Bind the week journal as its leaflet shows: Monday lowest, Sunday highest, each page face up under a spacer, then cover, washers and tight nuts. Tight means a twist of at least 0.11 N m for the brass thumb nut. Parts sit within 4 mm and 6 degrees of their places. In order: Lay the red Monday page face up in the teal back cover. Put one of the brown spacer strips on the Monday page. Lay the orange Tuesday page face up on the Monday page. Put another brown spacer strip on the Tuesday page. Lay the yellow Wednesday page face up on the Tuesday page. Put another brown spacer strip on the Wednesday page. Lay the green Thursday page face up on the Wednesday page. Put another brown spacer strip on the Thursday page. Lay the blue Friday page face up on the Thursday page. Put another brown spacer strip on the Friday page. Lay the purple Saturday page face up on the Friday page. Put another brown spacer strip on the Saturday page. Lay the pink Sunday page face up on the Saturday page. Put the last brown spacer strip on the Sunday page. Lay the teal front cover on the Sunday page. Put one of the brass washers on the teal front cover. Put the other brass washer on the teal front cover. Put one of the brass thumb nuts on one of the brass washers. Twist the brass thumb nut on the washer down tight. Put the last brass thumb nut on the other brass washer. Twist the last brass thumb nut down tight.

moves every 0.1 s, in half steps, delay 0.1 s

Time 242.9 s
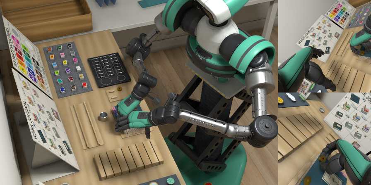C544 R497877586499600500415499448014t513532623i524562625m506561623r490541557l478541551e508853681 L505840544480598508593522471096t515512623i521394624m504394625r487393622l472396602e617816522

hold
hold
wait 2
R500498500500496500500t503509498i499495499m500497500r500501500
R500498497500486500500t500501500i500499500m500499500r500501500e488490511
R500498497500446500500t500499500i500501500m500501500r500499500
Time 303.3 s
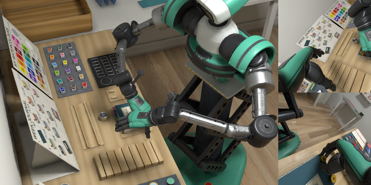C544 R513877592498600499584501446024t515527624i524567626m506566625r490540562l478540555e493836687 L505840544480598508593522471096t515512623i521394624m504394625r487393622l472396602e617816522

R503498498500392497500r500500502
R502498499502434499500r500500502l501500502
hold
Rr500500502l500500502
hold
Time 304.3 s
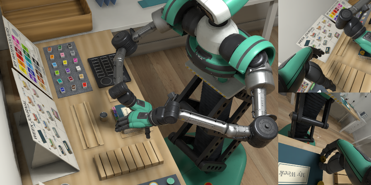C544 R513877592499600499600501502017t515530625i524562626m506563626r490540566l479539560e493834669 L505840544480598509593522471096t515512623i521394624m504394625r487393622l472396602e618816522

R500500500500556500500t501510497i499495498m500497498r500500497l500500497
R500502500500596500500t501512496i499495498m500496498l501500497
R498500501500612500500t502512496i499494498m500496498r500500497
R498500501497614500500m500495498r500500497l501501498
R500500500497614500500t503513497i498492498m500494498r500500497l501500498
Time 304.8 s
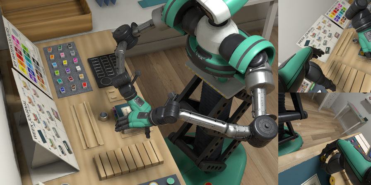C544 R513877592498600500577501436014t514532623i524561625m506563625r490540563l479540557e493836684 L505839544479598509593522471096t515512623i521394624m504394625r487393622l472396602e618816522

R500500500498612501500t503514496i498491497m500493498r500500497l500500498
R500500500500610500500r500500497l500500498
R498500501500610500500l500500498
R498500501498614501500r500501497l500501498
R498500501498616501500
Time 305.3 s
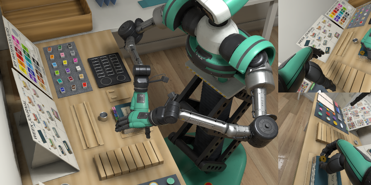C544 R514877592499600500496500400014t515532624i524561625m506562625r490540559l479540554e499840698 L505840544479598509593522471096t515512623i521394624m504394625r487393622l472396602e618816522

R498500501500618500500
R500500500501614502500m499495497r499501499l500501498e551558414
R500500500501574502500
R500498500503528500500
R498500501503506500500t503514495m500495498r500502499
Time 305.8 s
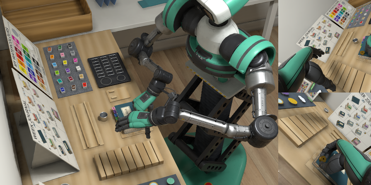C544 R514877592499600499415499447013t515532624i524561625m505561624r490541557l478542551e511855684 L505840543479597509593522471096t515512623i521394624m504394625r487393622l472396602e617815522

hold
hold
hold
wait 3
R498498501501496502500t502508498i499495499m500498499
R498498501503486500500t500501500i500499500m500499500
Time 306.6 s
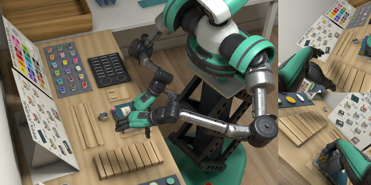C544 R514877592499600500415499448014t515532624i524561625m506561624r490543556l478542551e511855683 L505840544479598508593522471096t515512623i521394624m504394625r487393622l472396602e618816522

R498500501502446499500t500499500i500501500m500501500
R497500500500406500500t499499500i500502500m500502500
R498498501500386500500t499499500i500502500m500503500
R500498500500382500500t499499500i500502500
R500498500499384498500
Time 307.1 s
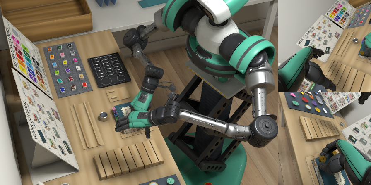C544 R513877592498600501449500414018t515529624i524563626m506562624r490543556l478542551e503846694 L505839544479597508593522471096t515512623i521394624m504394625r487393622l472396602e618816522

R500498500499386496500
R500498500499388496500i500501500
R499498498498388497500i500502500r500499502l500499501
R502498499499386498500m500501500l500499502
R502498499500384497500
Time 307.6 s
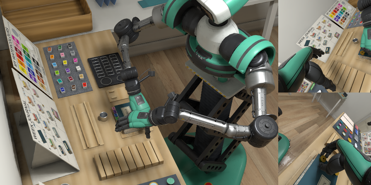C544 R513877592497600500558501418021t515528624i524565626m505564624r490543556l478541551e494835693 L505840544480598508593522471096t515512623i521394624m504394625r487393622l472396602e618816522

R503498498500382497500r500500502l501499503
R503498498500384497500t500499500m501501501r500498503l501499504
R503496500502420499500i499501500r500497504
R503496500502466499500m501501501r500498504l500500503
Rm500501500r500500502l500500503
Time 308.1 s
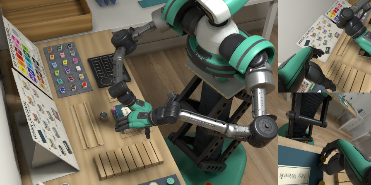C544 R513877591499600498600501501023t515528624i524566625m506566625r490540561l479540556e492833670 L505840543480598508593522471096t515512623i521394624m504394625r487393622l472396602e617816522

R501500502r500500502l500500502
Rr500500502l500500502
hold
Rt501504500i500495500m500496500r500501502l501499501
R500500500500504500500m500495500
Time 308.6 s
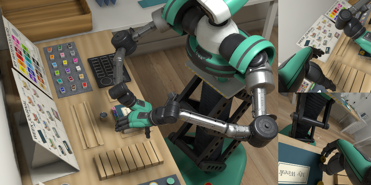C544 R513877592499600499600501504024t514527624i523567626m506567625r490539565l478540559e492833669 L505840544480598508593522471096t515512623i521394624m504394625r487393622l472396602e618816522

R500500500500506500500t500504500i500494500
R501500502500506500500t500501500i500499500m500500499
R501500502500522500500t501506498i500498499m500499499r500500499l500500499
R500502500500564500500t502512496i499496498m500496498r500500497l500500497
R500500500498600501500t502515496i499494498m500495498l501500497
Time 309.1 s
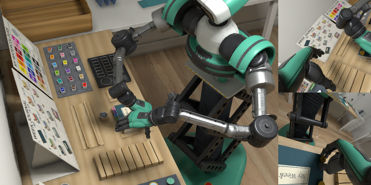C544 R513877592499600499600501495018t515530624i524562626m506563625r490540566l479539559e492834671 L505840544480598509593522471096t515512623i521394624m504394625r487393622l472396602e618816522

R500500503498614501500t502514496i499493498m500494498r500500497e504502601
R500500503497616500500r500500497l501501497
R500500500497614500500t503514496i498491497m499493498
R500500500499610498500i498491497r500500497e528524556
R500500500500610500500r500500497l500500498
